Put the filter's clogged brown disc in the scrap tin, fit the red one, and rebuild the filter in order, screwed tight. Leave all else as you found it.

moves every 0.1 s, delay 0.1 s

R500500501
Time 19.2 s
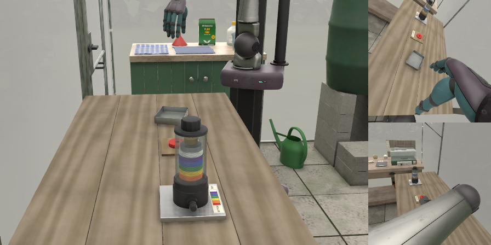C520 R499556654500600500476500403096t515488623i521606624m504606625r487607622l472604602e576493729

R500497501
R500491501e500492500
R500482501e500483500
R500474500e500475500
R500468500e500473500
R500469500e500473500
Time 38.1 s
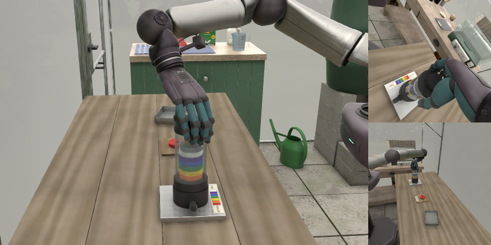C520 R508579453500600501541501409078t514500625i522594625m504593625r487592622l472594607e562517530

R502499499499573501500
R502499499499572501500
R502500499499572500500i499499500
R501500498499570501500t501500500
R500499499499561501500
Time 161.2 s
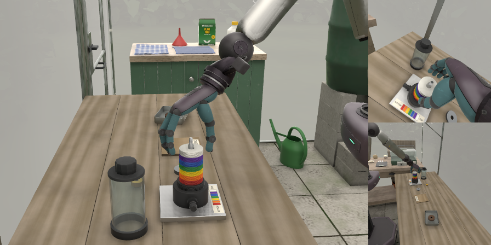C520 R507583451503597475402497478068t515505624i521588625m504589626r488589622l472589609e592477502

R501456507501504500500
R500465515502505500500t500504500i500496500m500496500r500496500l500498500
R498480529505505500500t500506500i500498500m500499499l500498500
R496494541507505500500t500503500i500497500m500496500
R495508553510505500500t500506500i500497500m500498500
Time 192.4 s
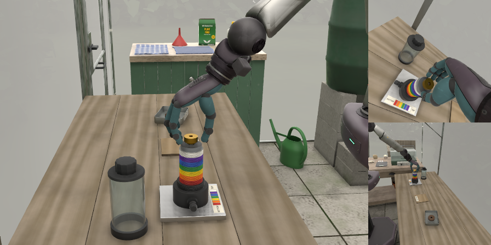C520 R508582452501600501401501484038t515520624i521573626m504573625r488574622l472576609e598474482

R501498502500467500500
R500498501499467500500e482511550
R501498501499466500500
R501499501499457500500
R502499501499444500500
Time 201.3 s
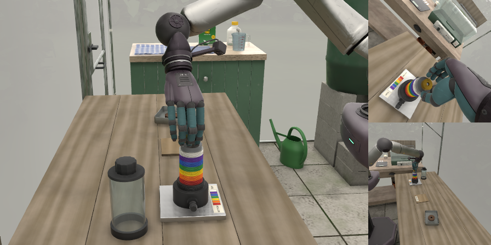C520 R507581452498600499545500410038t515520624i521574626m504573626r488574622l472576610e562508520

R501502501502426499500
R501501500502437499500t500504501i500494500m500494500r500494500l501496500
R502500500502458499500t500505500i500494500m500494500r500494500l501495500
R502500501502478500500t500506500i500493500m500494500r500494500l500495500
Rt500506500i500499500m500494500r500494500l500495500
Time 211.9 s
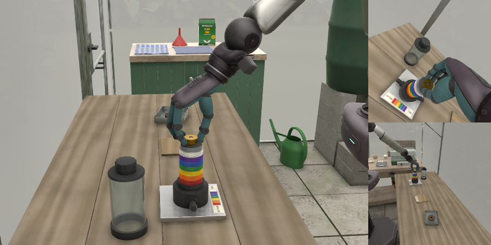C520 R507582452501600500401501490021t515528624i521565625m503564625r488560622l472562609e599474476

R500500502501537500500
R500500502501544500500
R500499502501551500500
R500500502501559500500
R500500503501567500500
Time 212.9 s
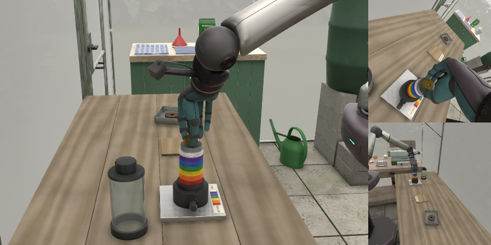C520 R506582452499600499495500600021t514528624i521564625m503564626r488560622l472562609e587494441

R502500501500546499500
R503499501500537499500
R503499501499534499500
R503499501499533499500t507519495i499494498
R503499501499530499500
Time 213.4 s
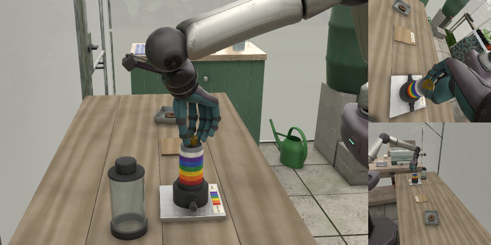C520 R506582453499600500557500582021t511528624i521563625m504565626r488560622l472562609e576503440

R503500500499521499500
hold
Rt509520494
hold
hold
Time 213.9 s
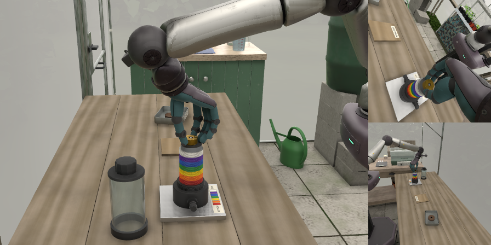C520 R506583453500600500574500567020t512529624i522563625m503566626r488560622l472562609e572506442

R502499500500500500500t507514497i499496499m501493498
Rt502504499i500499499m500498499
Rt500499500i500501500m500501500r500501500l500501500
Rt500497500i500503500m500503500r500504500l500504500
R502500500t500495500i500505500m500505500r500507500l500507500
Rt502491500i499510500m500508499r500511500l500512500
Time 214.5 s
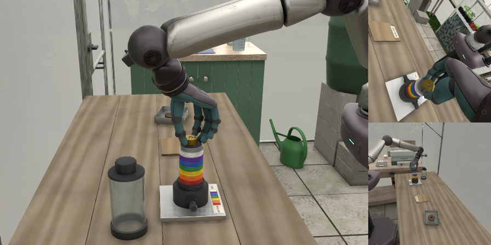C520 R507582452500600500574500567028t511525624i522567625m504569626r488564622l472566609e572506441

Rt503493500i499510500m500506499r500511500l500511500
Rt503497500i499505500r500508500
Ri499500500
Ri500498500
Rm500499500l501500500
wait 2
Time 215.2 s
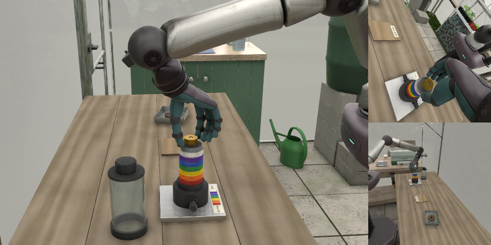C520 R507583452500600500574500567039t515519624i521574625m504574625r488575622l473577609e572506441

hold
R501490501500481500500
R500481500499461500500
R496476495499442500500
R491479491500436500500t500494500i500507500m500507500r500506500l500506500
R485486487501438500500t500482500i500518500m500518500r500517500l500514500
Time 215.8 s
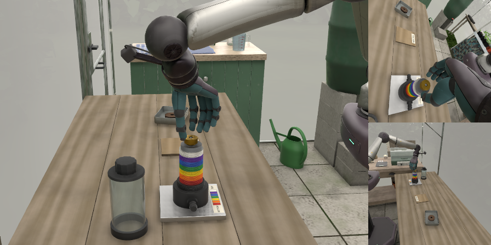C520 R505576451500600499528501596042t515518624i521576625m504576625r488576622l473578609e583497441

R481493484501443500500t500477500i500523500m500523500r500520500l500518497
R478498482500446501500r500517500
R476500480500445501500l500507497
R474502478500443501500
R473503477500442501500
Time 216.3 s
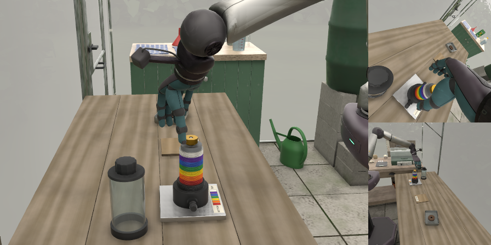C520 R495575443501600500447501585088t515495624i521598625m504598625r488599622l473597606e591489445

R472503476500442501500
R472503477499442501500
R472503477499441500500
R472504477499441500500
R472504477499441501500
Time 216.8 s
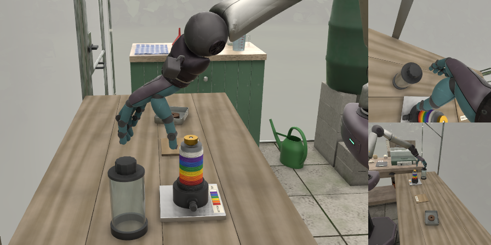C520 R482578432502600501400502506088t515495624i521598625m504598625r488599622l472598606e585485458

R473502479499445501500
R480499486498461502500
R489497494498479502500
hold
hold
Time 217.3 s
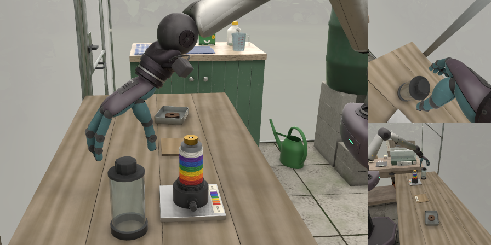C520 R476578427500600501407500463088t515495624i521598625m504599625r488599622l472598606e573489475

hold
R501507502
R501516502499500500500
R501527501
R501533501
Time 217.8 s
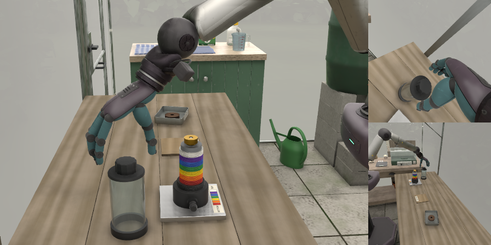C520 R476583427500600500407500463088t515495624i521598625m504599625r488599622l472598606e571490475

R501531501
R502524501
R502513501
hold
R501501501
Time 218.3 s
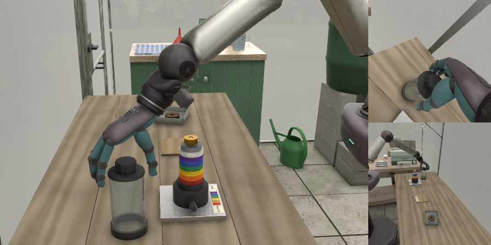C520 R476592427500600500407500463088t515495624i521598625m504599625r488599622l472598606e568493473

Rt500506500i500494500m500495500r500496500l500496502
hold
Rt500505500i500494500m500495500r500496500l500496502
Rt500505500i500494500m500495500r500496500l500496502
Rt500505500i500494500m500495500r500496500l500496502
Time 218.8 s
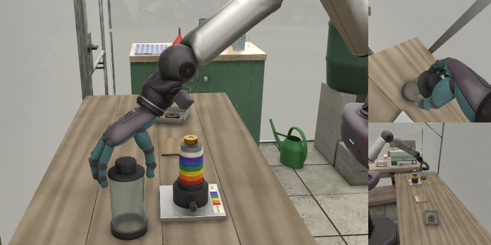C520 R476593427500600500407500463074t515502624i521590625m504592625r488594622l472593608e568493473

Rt500505500i500494500m500495500r500496500l500495501
Rt500505500i500494500m500495500r500496500l500495501
Rt500501500i500499500m500495500r500496500l500495500
Rm500495500r500496500l500495500
Rt500505500i500497500m500499500r500492500
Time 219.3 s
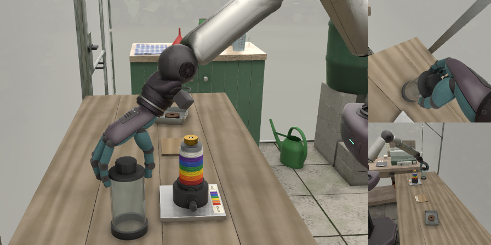C520 R476593427500600500407500463066t515505624i521586625m504586625r488587622l473584609e568493473

Rt501514500i500493500m500499500
Rt501522499i500489500m500496500
Rt501524498i499488499m501494499
Ri499486499m501492499r500498500l500499500
hold
Rm500492499
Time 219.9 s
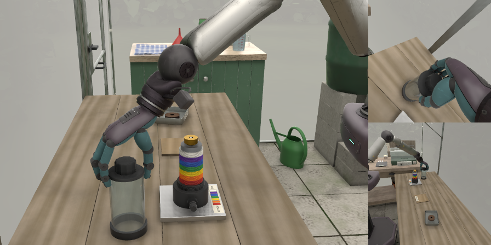C520 R476593427500600500407500463062t515508625i521586625m504586625r488580622l472581609e568493473

Rr500497499
hold
R501496501500498500500
R502484501500486500500
R502469501500472500500
R501456502499461500500
R501450502499457500500
R501448502499456500500
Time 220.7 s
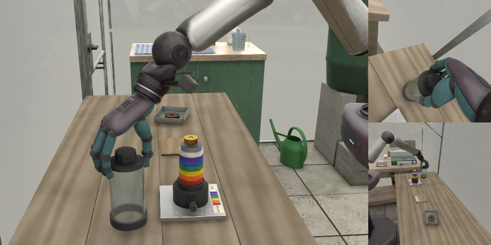C520 R476583427501600500423501436062t515508625i521586625m504586625r488579621l472581609e564496492

R502449502499456500500
R504452504499457500500
R507455507499457500500
R515458513499456499500
R524460519500455499500
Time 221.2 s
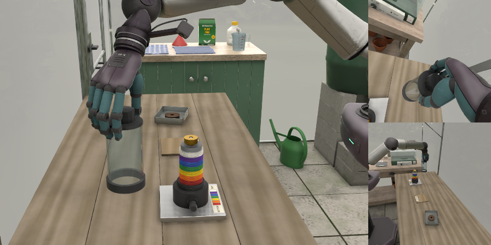C520 R477563428500600500476500403062t515508625i521585625m504586625r488579621l472581609e556506499

R536465529500455499500
R546470538500455500500
R554474544500455499500e508495522
R556477545500455499500
R552485542500455499500
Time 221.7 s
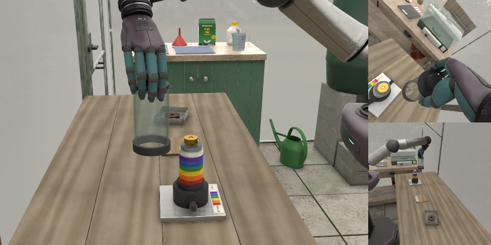C520 R493550442500600500541500409062t515508625i521585625m504586625r488579621l472581609e558506506

R544493536500458499500
R530498524500470499500
R516500512501484499500
hold
hold
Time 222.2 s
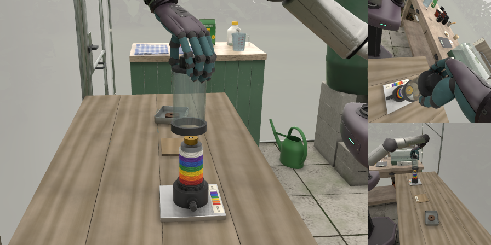C520 R507547453500600500577500436062t515508625i521585625m504586625r488579621l472581609e560504509

R502499501
hold
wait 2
R502499501t500522497r500498500
hold
hold
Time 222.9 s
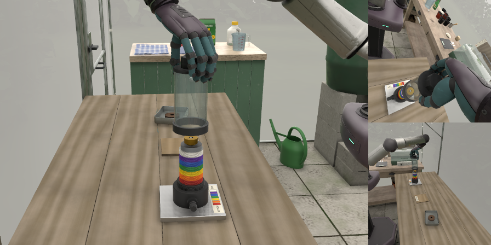C520 R507547453500600501577500437062t515508624i521586625m504586625r487580621l472581609e560504509

hold
R502506501500497500500
R503514501501495500500
R503523500501492500500
R502528500500491500500
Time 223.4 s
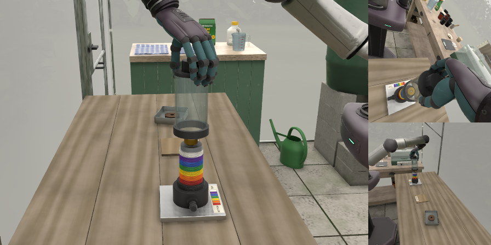C520 R508551453500600501580501441062t515508624i521585625m504586625r487580621l472581609e559505509

R501533501500488500500
R501536501500485500500
R501540501500481500500
R501541501500479500500
R501538501500482500500
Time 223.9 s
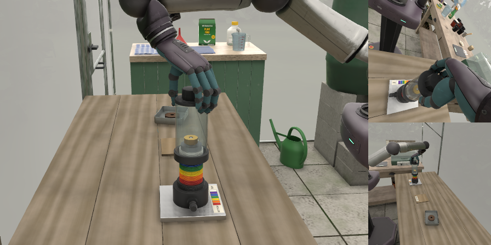C520 R508567453500600501592500461062t515508624i521585625m504586625r487580622l472581609e554512507

R501531501500486500500
R502523501500492500500
R502516501
R501509501
hold
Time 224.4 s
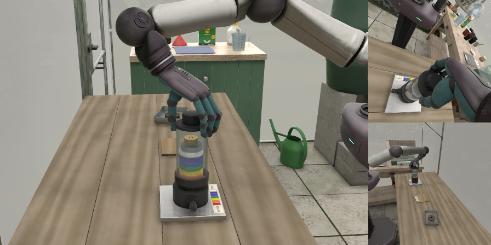C520 R507578453500600502596500473062t514507624i521585625m503586625r487579621l472581609e552517506

hold
hold
R503500501500524501500t500521498i500488499m501494499r501499500e507497520
R503500501500547501500t500519499i500489500
R503500501500566501500t500518499i499490500m500495499
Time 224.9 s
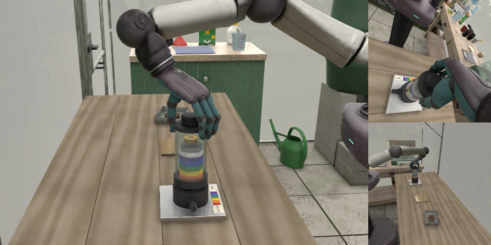C520 R508578453500600502588501452062t513507624i522584625m504586625r488579622l472581609e554515511

R503500500499572500500t502517499i499491499r500499500
R502500500499574500500t503516499i499491499r500499500
R502500500499574500500i499492500m500495500
R502500500500574500500t503515500
R502500500500574500500
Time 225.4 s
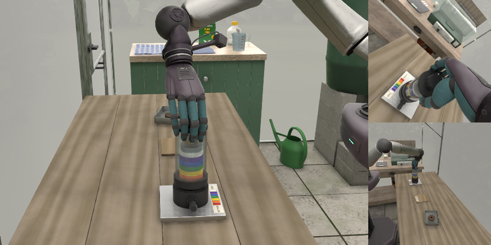C520 R508578452502600501502501400063t513507624i521585625m504586625r488580622l472581609e574498524

R501500500500574501500t503514500r500499500
R501501500500572501500
R501501501500561501500t503514499
R501500502500550501500
R501500502500541501500e526479440
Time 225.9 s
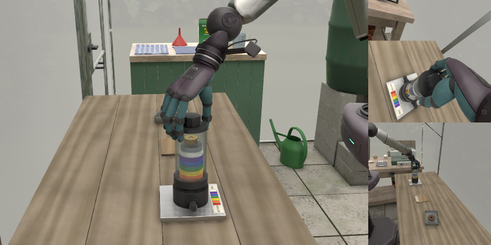C520 R508578452502600499419501442063t515508624i521586625m503587625r488580622l472581609e593477502

R502500502500538500500e521486445
R502500502500535500500
R502500501500533500500
R502500501501531500500e513498457
R502500502501531500500
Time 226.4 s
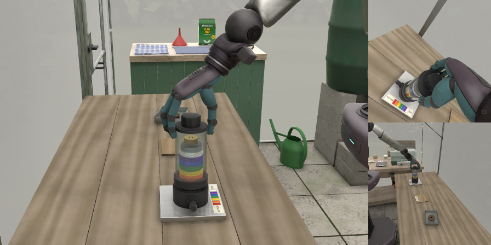C520 R507578452501600498401501489063t516508624i521586625m503587625r488580622l472581609e601473481

R502500502501534500500t500512499
R501500502500543500500
R501500502501553500500
R501499502501562500500
R501499503501568500500
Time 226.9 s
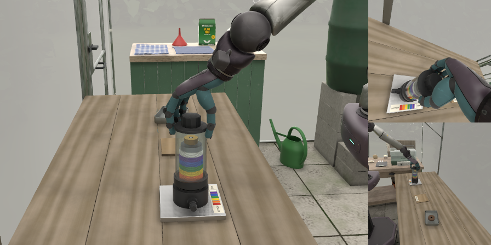C520 R507578452500600498414501552063t516508624i521586625m504587625r488580622l472581609e601476464

R501499503501571500500t498513499
R501499503500572500500
R502499503500573500500
R502499503500573499500
R503499503500572499500
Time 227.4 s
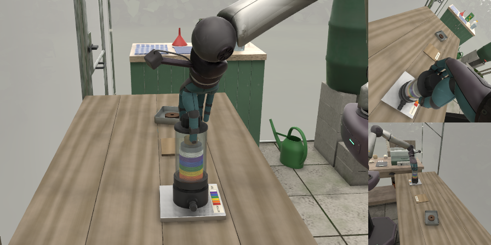C520 R506578452498600500504500600063t515507624i521585626m504586625r488579622l472581609e587490447

R503499503500570499500
R503499502500553499500
R503499502499530499500
hold
hold
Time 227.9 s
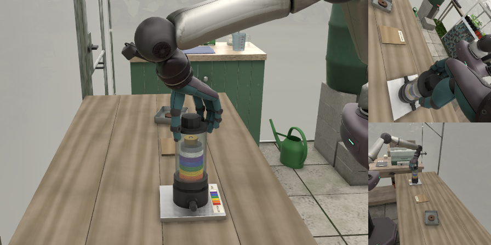C520 R507578453499600501567500574063t515506624i521584626m504585625r488579622l472581609e574501445

hold
R502499501500497500500t499513500i500494500m501497500r500499500
R502499501500492500500t500505500i500497500m500499500
R502499501499472500500t500499500i500501500m500501500r500501500l500501500
R501499501499451500500t500497500i500503500m500503500r500504500l500503500e529473503
R501498500499435500500t499496500i500505500m500505500r500506500
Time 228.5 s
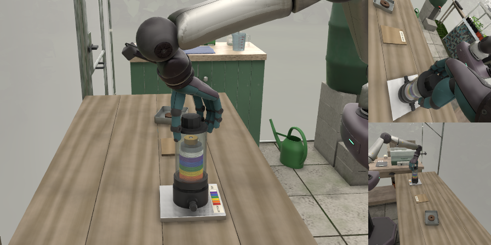C520 R507578453499600500554500584066t516504624i521585626m504586626r488579622l472582609e579497445

R501498499500429500500t499494500i500507500m500507500r500514500l500510499
R501498499501427500500t499496500
R502499499501426500500t500499500
R502499499500426500500l500503499
R503499498500427500500
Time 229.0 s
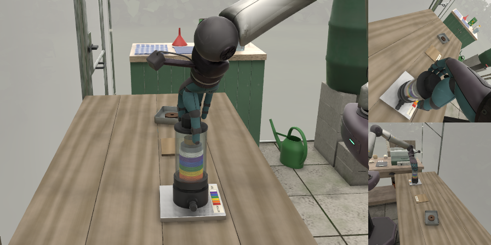C520 R507578453500600499457500590078t515499624i521593626m504593626r488594622l472592608e596481455

R503499498500430501500l500503499
R504499498500433501500
R504499499500441501500
R503498500500451501500
R503497500500459501500
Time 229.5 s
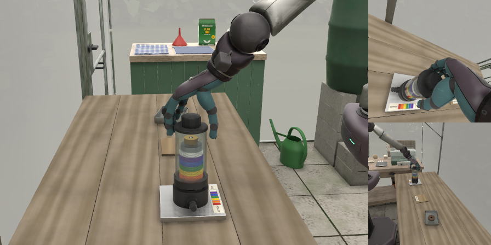C520 R508579452502600499401502516078t515500624i521593626m504593626r488594622l472595607e602473474

R502497500500464501500
R502498501499465501500e490500542
R502498501499465501500
R501498501499465502500e485506544
R501497501499465502500
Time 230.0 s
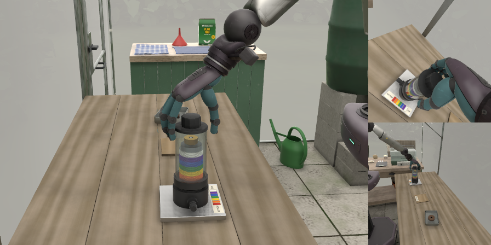C520 R508579452502600500407502464078t515500624i521593626m504593626r488594622l472595607e597474492

R502498501499460501500
R502498501500449500500e469527562
R501498502499439500500
R501497503499432501500
R501498503499429501500
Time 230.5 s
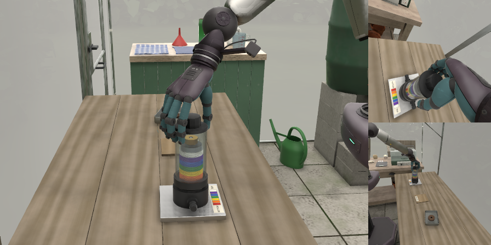C520 R508578452501600501453501412078t515500624i521593626m504593626r488594622l472595607e584485516

R502499503499428501500
R501501503500428500500
R501501503500428500500
R501501502501428500500t500507501i500496500m500495500r500495500l500496502
R501501501501428500500
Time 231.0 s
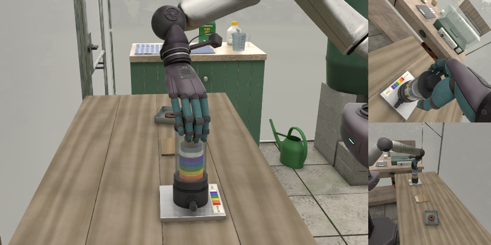C520 R508578453499600498562499422076t515501624i521592626m504592626r488593622l472594607e562507518

R501501501502436499500t500505500i500496500m500495500r500495500l500496501
R500501501502455499500t500503500i500496500m500495500r500495500l500493501
R501500500502475499500t499497500i500496500m500495500r500495500l500494501
Ri500496500m500500499r500495500l500494500
Ri500496500m500501500r500495500l500495500
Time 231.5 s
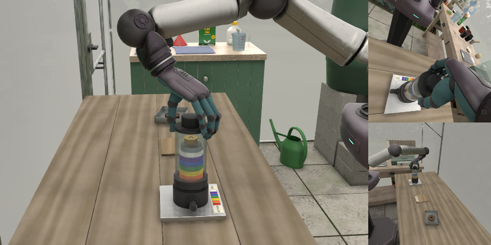C520 R508578453501600499596499471067t515504625i521586626m504586626r488585622l472585609e553515506

R501500501501501501500t500498500i500496500r500495500l500496500
R501500501501511501500t500499500i499500500m500499500r500498500l500501500
R501500501500532501500t500505500i500498500m500497500
R502500501500553500500t501511500i499495499m500496499l500501500
R502499500500567500500t501513500i500493499
